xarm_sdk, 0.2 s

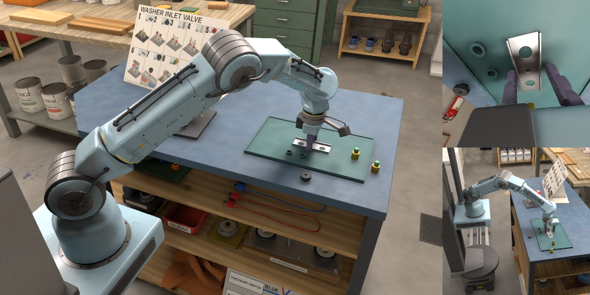R 559 -378 25, 0 0 -100, 100 -1 0, 45. Base. Camera -338 -541 675, 72 36 -59, 43 -90 -3
arm.set_servo_cartesian([558.5, -378.4, 25.5, -179.8, 0.2, 89.4])
arm.set_gripper_position(534)
base.move(0.0, 0.0, 0.0)

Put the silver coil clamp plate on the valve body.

arm.set_servo_cartesian([558.5, -378.5, 21.9, -179.8, 0.2, 89.4])
arm.set_gripper_position(74)
